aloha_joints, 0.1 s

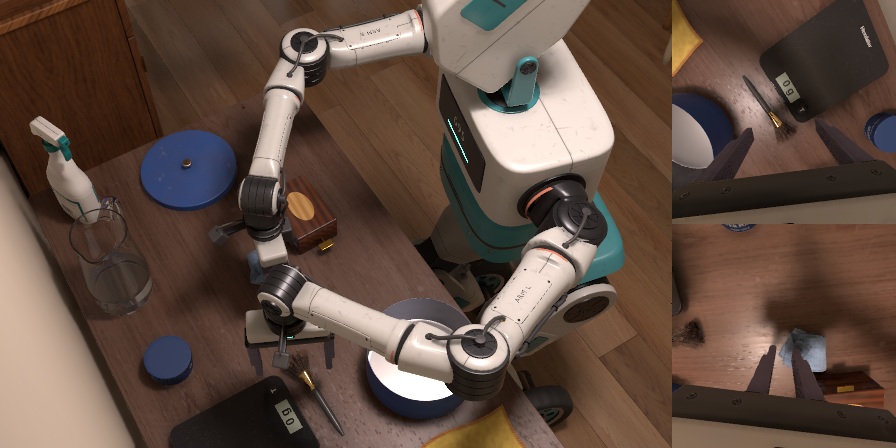R joints 94 2 -95 68 -85 87 64, 505 26 46, 0 -1 -100, 1 -100 1, 28. L joints 106 41 -105 88 -78 86 -56, 516 234 88, 0 0 -100, 98 -18 0, 108. Torso joints 237. Base. Camera 592 889 1523, -13 -53 -84, -96 28 -3
[1.842, 0.715, -1.829, 1.529, -1.367, 1.505, -0.975, 0.85, 1.634, 0.042, -1.658, 1.178, -1.482, 1.526, 1.124, 0.22, 0.237, 0.000, 0.000, 0.000]

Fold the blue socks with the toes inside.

[1.842, 0.715, -1.829, 1.529, -1.367, 1.505, -0.974, 0.84, 1.644, -0.018, -1.642, 1.114, -1.470, 1.535, 1.129, 0.22, 0.237, 0.000, 0.000, 0.000]
